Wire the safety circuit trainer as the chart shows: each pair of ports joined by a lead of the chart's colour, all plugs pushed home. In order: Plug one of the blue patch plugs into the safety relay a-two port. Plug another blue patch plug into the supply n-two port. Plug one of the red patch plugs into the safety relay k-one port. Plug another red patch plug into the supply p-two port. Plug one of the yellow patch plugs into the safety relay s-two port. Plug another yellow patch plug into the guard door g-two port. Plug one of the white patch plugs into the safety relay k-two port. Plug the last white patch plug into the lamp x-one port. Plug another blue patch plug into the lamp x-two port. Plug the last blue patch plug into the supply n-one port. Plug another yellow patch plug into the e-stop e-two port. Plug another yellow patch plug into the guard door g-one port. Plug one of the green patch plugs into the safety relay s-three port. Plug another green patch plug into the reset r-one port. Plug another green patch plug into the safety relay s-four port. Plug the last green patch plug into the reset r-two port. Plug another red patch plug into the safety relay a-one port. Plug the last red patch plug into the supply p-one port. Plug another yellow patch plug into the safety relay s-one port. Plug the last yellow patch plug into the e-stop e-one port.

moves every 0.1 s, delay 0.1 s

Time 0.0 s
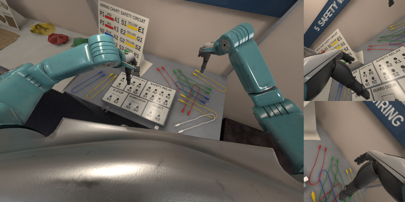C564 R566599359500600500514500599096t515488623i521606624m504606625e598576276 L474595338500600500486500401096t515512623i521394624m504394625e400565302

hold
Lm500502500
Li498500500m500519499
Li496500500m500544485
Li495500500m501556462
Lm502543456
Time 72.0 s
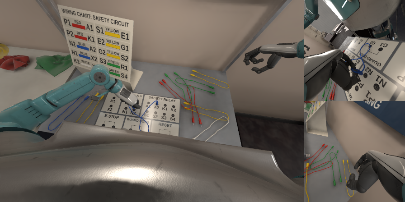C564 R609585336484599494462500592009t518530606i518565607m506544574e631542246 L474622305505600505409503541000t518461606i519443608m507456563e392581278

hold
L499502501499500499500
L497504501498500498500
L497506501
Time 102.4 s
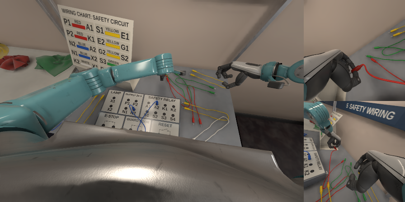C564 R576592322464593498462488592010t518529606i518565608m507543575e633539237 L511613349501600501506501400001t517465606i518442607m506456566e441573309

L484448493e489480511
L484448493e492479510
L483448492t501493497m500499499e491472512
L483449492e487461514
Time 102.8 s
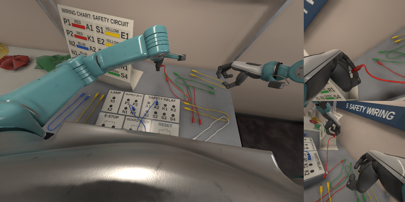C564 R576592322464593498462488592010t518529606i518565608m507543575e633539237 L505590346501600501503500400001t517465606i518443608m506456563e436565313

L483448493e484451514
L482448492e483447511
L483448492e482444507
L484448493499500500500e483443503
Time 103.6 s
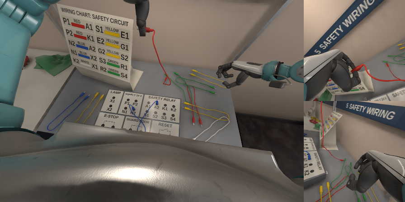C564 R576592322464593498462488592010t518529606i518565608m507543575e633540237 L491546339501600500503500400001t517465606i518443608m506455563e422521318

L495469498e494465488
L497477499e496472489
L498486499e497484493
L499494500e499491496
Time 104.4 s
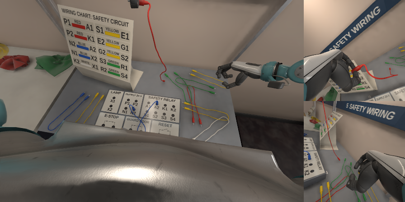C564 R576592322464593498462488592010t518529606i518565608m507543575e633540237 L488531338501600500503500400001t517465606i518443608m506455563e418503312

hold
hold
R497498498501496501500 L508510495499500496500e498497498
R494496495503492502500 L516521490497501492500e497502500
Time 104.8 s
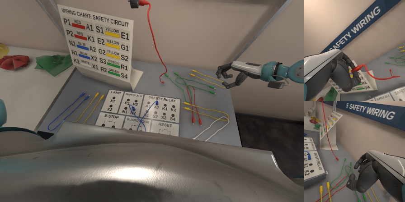C564 R576592322464593498462488592010t518529606i518565608m507543575e633540237 L488531338501600500503500400001t517465606i518443608m506455563e418503312

R491497492505488502500 L523530485496502488500e499513505
R488498490506485503500 L528537483495502486500e501522509
R487500489505484504500 L530540482494501484500
R487500489505484505500 L530540481494501484500e505536512
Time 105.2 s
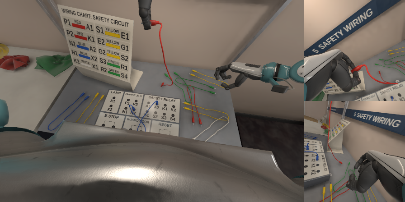C564 R573591319461592498448480583010t518529606i518565608m507543575e633540237 L498543332516599495501494400001t517465606i518443608m506455563e418508314

R486500490505484505500 L530540481494501484500
R486502490505484505500 L530540481494501484500
R487503489504484505500 L530540481494500485500
R487502489504484505500 L531540481494500485500
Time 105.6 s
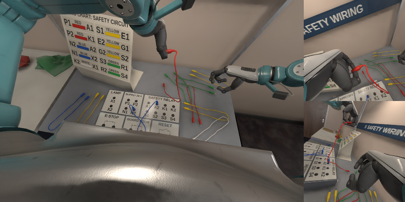C564 R566592315456590495432471567010t518529606i518565608m507543575e633543239 L512560324538591486497486401001t517465606i518443608m506455563e421524318

R487503489504484506500 L531540481493500485500
R486504490503484506500e497509512 L530540481493499485500e511542500
R486505491503484506500e496509514 L530540481493498485500e512543497
R488506492503485506500 L531540481493498485500e513545494
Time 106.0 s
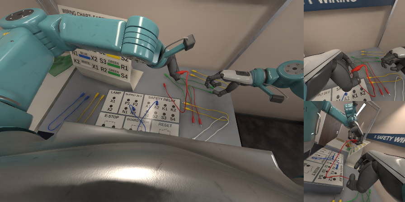C564 R560593310451586488421461547010t518529606i518565608m507543575e631547243 L526577315557579477493477403001t517465606i518443608m506455563e426540319

R491506494502488505500 L531540481494498485500
R494505496501492503500 L530541481494498485500
R497503498500496501500 L530540482493498486500
L529539482493497487500e513545478
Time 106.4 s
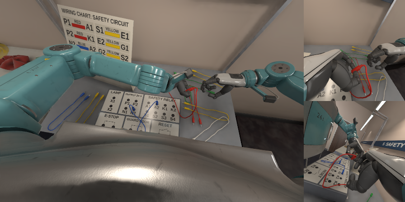C564 R556594307447583482417454531010t518529606i518565608m507543575e629551247 L540593307573562472490469405001t517465606i518443608m506455563e432561315

L523531486495497489500
R500500500 L515521491497498493500
L507511497498499496500
L503505499
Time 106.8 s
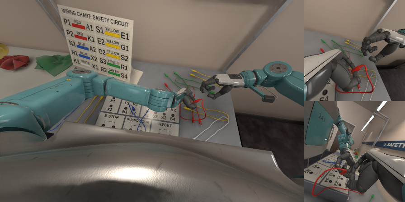C564 R556595307447583481417454531010t518529606i518565608m507543575e629551248 L550605300582548470487463408001t517465606i518443608m506455563e437576307

hold
hold
hold
hold
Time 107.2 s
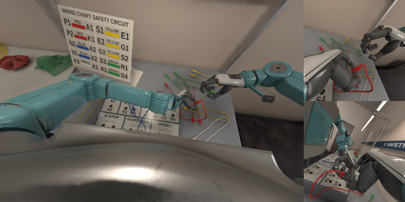C564 R556595307447583481417454531010t518529606i518565608m507543575e629551248 L551607300583546470487463408001t517465606i518443608m506455563e437577306

hold
R497505496502501502500 Lt502493497
R493511493504503503500
R492513491505504503500
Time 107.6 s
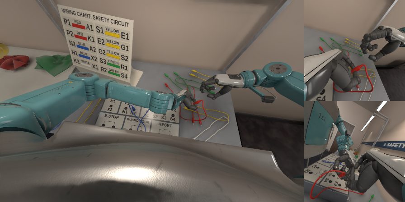C564 R555596306446583483417453531010t518529606i518565608m507543575e629552247 L551607300583546470487463408001t518465606i518443608m506455563e437577306

R493511490504503503500
R494509492
R496508495
R497505498
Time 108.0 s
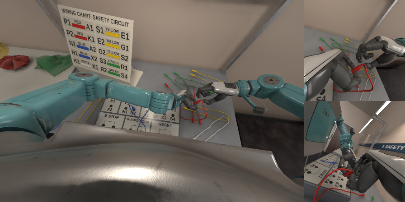C564 R552600303443581489421448532010t518529606i518565608m507543575e630553243 L551607300583546470487463408001t518465606i518443608m506455563e437577306

hold
hold
hold
Rt500505500i500495500
hold
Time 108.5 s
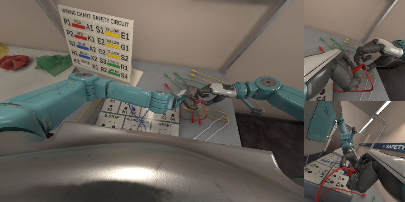C564 R551602302443581489421448531010t518529606i518565608m507543575e629554243 L551607300583546470487463408001t518465606i518443608m506455563e437577306

hold
Ri500495500
Rt500501500i501495500
Rt500501500i501495500
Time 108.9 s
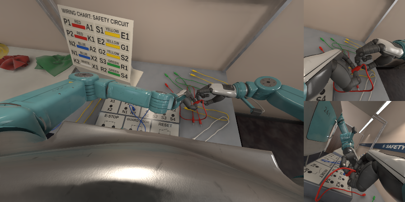C564 R552602302443581489421448531002t518534606i518559608m507543575e629554243 L551607300583546470487463408001t518465606i518443608m506455563e437577306

Rt500502500i501495500
Rt500503500i500495500
Rt500503500
Rt500502499i500498499m500500499
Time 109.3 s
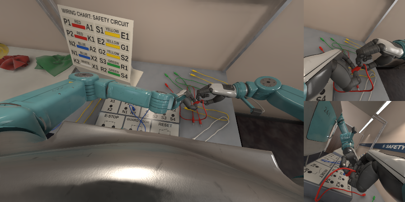C564 R552602302443581489421448531000t517535607i519554608m507543575e629554243 L551607300583546470487463408001t518465606i518443608m506455563e437577306

R500500500t501506497i501494496m500500497
Rt501510494i502490493
Rt501511494i502489493m500500497
Rm500500497
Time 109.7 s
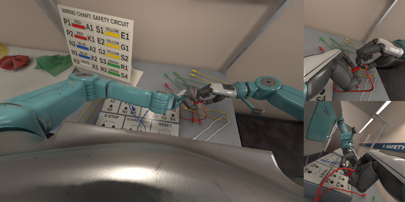C564 R552601302443581489421448531000t518536606i520554608m507543572e629554243 L551607300583546470487463408001t518465607i518443608m506455563e437577306

Rm500500497
Rm500500497
Rm500500497
hold
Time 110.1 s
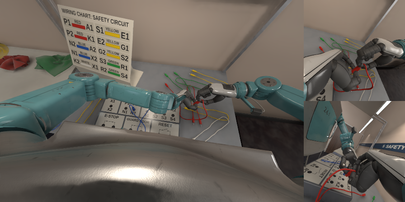C564 R551601302443581489421448531000t518536606i521554608m507544568e629554243 L551607300583546470487463408001t518466607i518443608m506455563e437578306

Rm500500497
Lt501496498i501503498
Rm500500497 Lt501500500i500501500
Lt500501500i500499500
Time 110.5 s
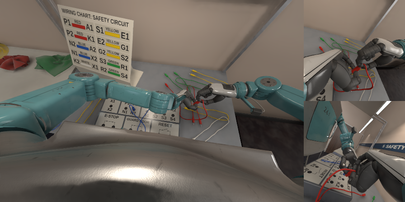C564 R551601302443581489421448531000t518536606i521554608m507544565e629554243 L551607300583546470487463408002t519466607i519443608m506455563e437578306

Lt500502500i500498500
Rm500501499 Lt500502499i500497499
Lt500503501i500497500
Lt499504500i499495500m500501504
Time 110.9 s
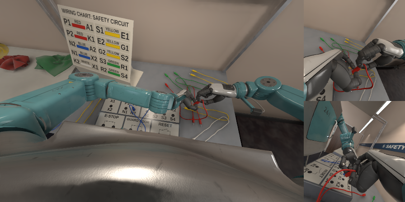C564 R552602302443581489421448531000t517536606i521554609m507544563e629554243 L551607300583546470487463408006t519468607i518440607m506455563e437577306

Lt499502499m500502507
Lt499500499m500502507
Lm500500506
L497498501m500499505
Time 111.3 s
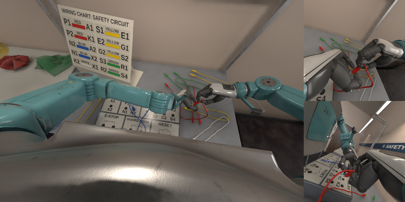C564 R552602302443581489421448531000t517536606i521554609m507545563e629554243 L551607300583546470487463408009t518471606i518436608m506458570e437577306

L493496503
L486493507501501501500
L479491511501503502500e479482510
L475492515503507505500m500500501e476472515
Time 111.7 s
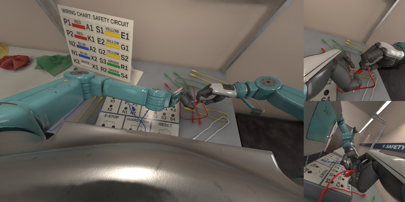C564 R551602302443581489421448531000t516536606i521554609m507545563e629554243 L547604302583547469487463408009t518470607i518436608m506457574e434576307

L475494518505512508500e478463518
R496501501501502498500 L477496519506515509500e482458517
R489504503501504494500 L478496520507515510500e485455515
R480507505501507490500 L478497520508515510500e489456512
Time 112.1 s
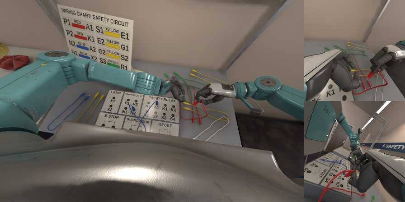C564 R550602302444582491420450533000t516536606i521554609m507545563e629554243 L536603309570559460475468409009t518470607i518436608m506457574e425562313

R473509508502509487500 L478498521508515510500e491457510
R471509508503509486500 L479499521508514509500e494461507
R473508508503508487500e495489526 L482500519508513508500e497466505
R476508507502508488500 L484500517508512507500e499471503
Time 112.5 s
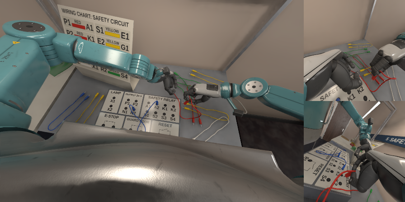C564 R540607306460592499416464541000t516536606i521554609m507545563e628553249 L526602318553572455460474412009t518470607i518436608m506457574e421544317

R477509505501507488500 L484501516507511506500e500474502
R477509505501506488500 L484501516507511506500
R477511506502506488500 L484501517508511506500
R475514508502508486500 L483501519510512506500
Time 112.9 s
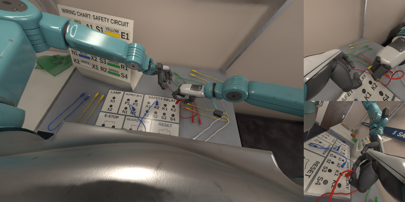C564 R530611308477597503415478548000t516536606i521553609m507545563e624550261 L519603325538581456447480417009t518470607i518436608m506457574e420533318

R473517509501508484500 L481502521511513507500
R476517508501507485500 L479502524512514507500
R482517506501506488500 L479503524512514507500
R489515503501504493500 L479503523513514506500
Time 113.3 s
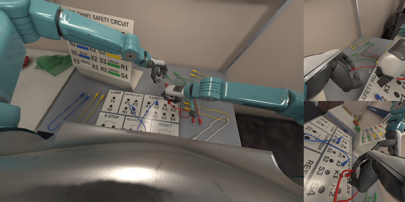C564 R521618312498600506418495557000t516537606i521553609m507545563e612560273 L510604334522591464434487426009t518470607i518436608m506457574e420526318

R494511501 L479504523513514506500
R498507500 L479505524514514505500
R500503501 L479506524514514505500
L479506524514513504500e493503498
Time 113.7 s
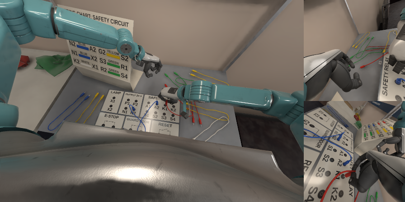C564 R519622312503600507419498559000t516536606i521554609m507545563e607564276 L500606345509597479421495439009t518470607i518436608m506457574e417526317

R500500500 L480507523514512503500
L483508520510509502500
L488509514505505501500
L494506507
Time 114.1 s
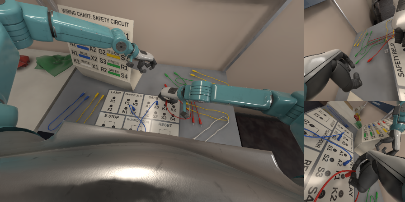C564 R519622313502600507419498559000t516536606i521554609m507545563e607564276 L492610355503600495413500451009t518470607i518436608m506457574e413528316

L498503503
hold
hold
hold
R500501500502500501500
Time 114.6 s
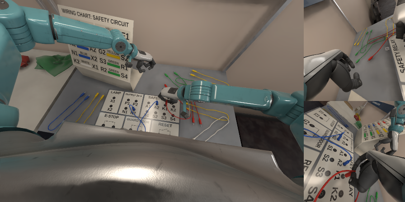C564 R519622312502600507419498559000t516536606i521554609m507545563e607564276 L491611356503600496412501452009t518470607i518436608m506457574e413530316

R499502499503500502500
R499503499503500502500
R499503500503500502500
R500504500
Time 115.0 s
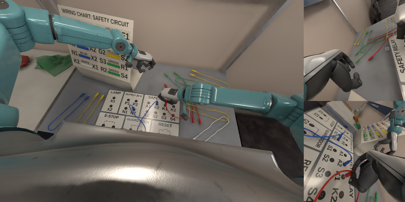C564 R518623312500599510419494558000t516536606i521554609m507545563e608566275 L491611356503600496412501452009t518470607i518436608m506457574e413530316

R500505500
R500505500
R499504500
R500503500
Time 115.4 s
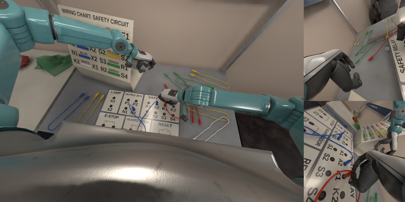C564 R518625313499599512419493558000t516536606i521554609m507545563e608567273 L491611356503600496412501452009t518470607i518436608m506457574e413530316

hold
hold
hold
R500502500
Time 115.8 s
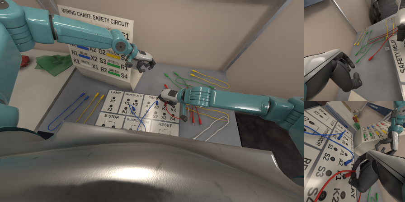C564 R518625313499599512419493558000t516536606i521554609m507545563e608568273 L491611356503600496412501452009t518470607i518436608m506457574e413530316

R500503500
R500504500
hold
hold
hold
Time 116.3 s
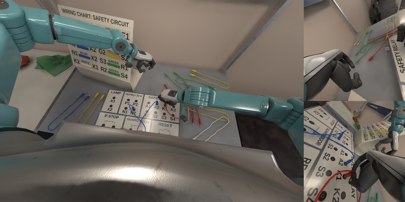C564 R518626313499599512419492558000t516536606i521554609m507545563e608568273 L491611356503600496412501452009t518470607i518436608m506457574e413530316

R501504499496500501500t503513493i501486491
R502505499493500502500t503514492i501486490
R502507500493500502500
R501509500495500501500i503485490
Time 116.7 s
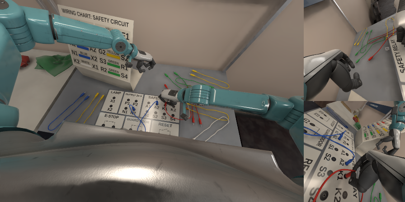C564 R518627312497600506419494559000t516536606i519554609m507545563e608567274 L491611356503600496412500452009t518470607i518436608m506457574e413530316

R501511499
R501514499
R502515499 L500501500
R501514499
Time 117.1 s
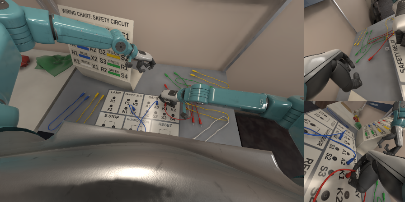C564 R518629313496600503419495558000t517535605i519553608m507545563e607567274 L491611356503600496412501452009t518470607i518436608m506457574e413530316

R501514499499500499500
hold
hold
R502507499t502514494i502488493 L510502503
R502502499t502506498i501497497m500500502 L521506504501499500500
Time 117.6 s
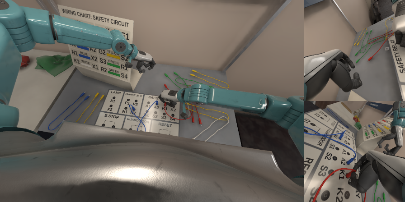C564 R518629313496600503419495558000t517535605i519554607m507545563e607567275 L491611356503600496412501452009t518470607i518436608m506457574e413530316

R501498499t501497502i499508500m500499509 L531517504501498501500
R500494499t500494501i498512500m500500508 L537528504502497501500e542512510
R500486500t500492501i498512501 L538535504502496501500e547518508
R501479501i499506500m499500505 L536537505502496501500
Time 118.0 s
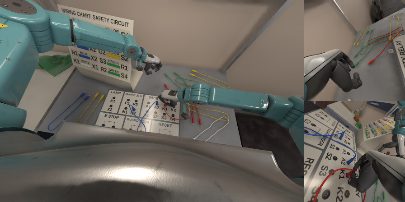C564 R518628312497600502419496558003t518534606i519560607m507544570e607567274 L503618357502600497414500450009t518470607i518436608m506457574e425534319

R506474502500501500500 L535538505502497501500e540535498
R514472503499502500500 L533538504502497501500e534543493
R522471506498504501500 L524531503502497501500e524539491
R527471507498506501500 L513523502
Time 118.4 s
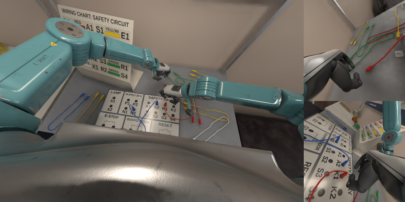C564 R521617313497600502420496560011t518528606i518566607m506543574e611561274 L518634359500600499416499446009t518470607i518436608m506457574e443547319

R530471508498506501500 L505512502502499500500
R532473509498506501500 L502505501
R533475509498506501500 L501502500
R533477509498506501500
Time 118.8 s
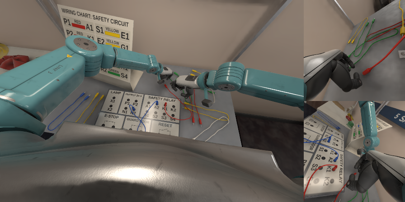C564 R534605316495600500425496567011t518528606i518566607m506543575e620551268 L521640360500600501417500444009t518470607i518436608m506457574e447554317

R526482507499504500500
R517488505
R508494503
R503498501
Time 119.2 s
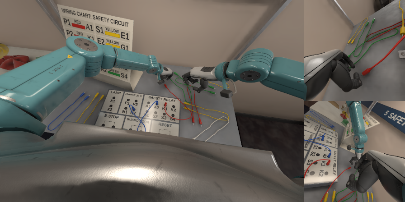C564 R545597319494600499429497571011t518528606i518566607m506543575e625545262 L521640360500600501417500444009t518470607i518436608m506457574e447554317

R501499500
hold
hold
hold
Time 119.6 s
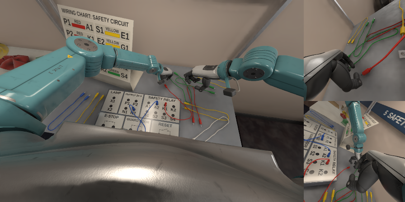C564 R546596319495600499429497571011t518528606i518566607m506543575e625545262 L521640360500600501417500444009t518470607i518436608m506457574e447554317

L501508497499503500500
L503516493499507499500
L504520493499507499500
L502519496499505500500
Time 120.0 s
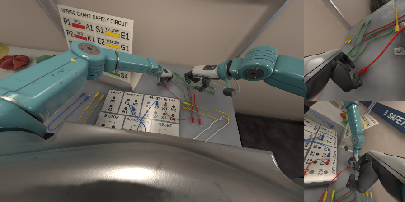C564 R546596319495600499429497571011t518528606i518566607m506543575e625545262 L522644358500600500414500449009t518470607i518436608m506457574e448557316

L501516498500503500500
L500512499
L500506500
hold
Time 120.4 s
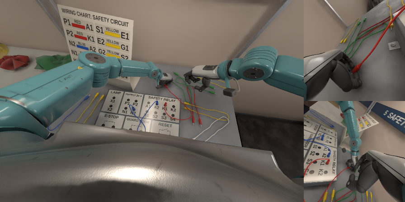C564 R546596319495600499429497571011t518528606i518566607m506543575e625545262 L523650357500600499412500452009t518470606i518436607m506457574e450564313

hold
R499495500499501501500 Lt500497500i500502501
R497489500e500492503 Lt500495500i500504501
R496486500 Li500505500
R496486500499500501500 Li501505500
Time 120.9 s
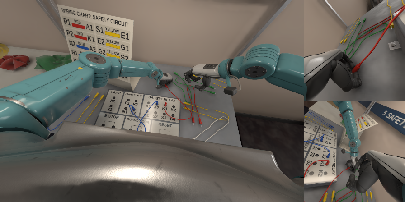C564 R545594319494600498430497571011t518528606i518566607m506543575e625543262 L523650357500600499412500452006t518468607i518437608m506457574e451564313

R493486500498501501500 Li501505500
R489485500498501501500 L500500499t500502499i500501499
R485485500498501502500 L499496497t500499498i500503498m500500498
R483485500498501502500 L498491495t501495497i501505497m500500497
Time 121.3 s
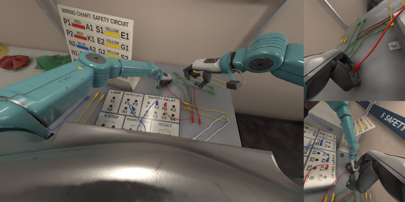C564 R542588319493600496431498572011t518528606i518566607m506543575e624541265 L523650357500600499412500452003t517467607i518441608m506457574e450564313

R482486500 L497483491498500501500t501494497m500500497e490479509
R481488500499501501500 L494476485495499501500t501493498i501506498m500500497e486473512
R479490500498502502500 L489468479492498501500m500500497
R478492500 L484464474489497501500m500500497
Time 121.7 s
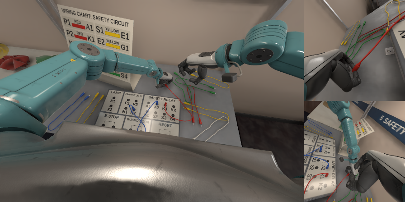C564 R534582319490599494432498573011t518528606i518566607m506543575e620539271 L521644353500600496412498452001t518466605i519442607m506457571e446556317

R478492500498501502500 L481462471487497500500i501507497m500500497
R478493499 L478464470484497498500t500493497m500500497
R477495499499501501500 L476467471483496497500
R476496500499501502500 L475469473482496496500m500500497e463486496
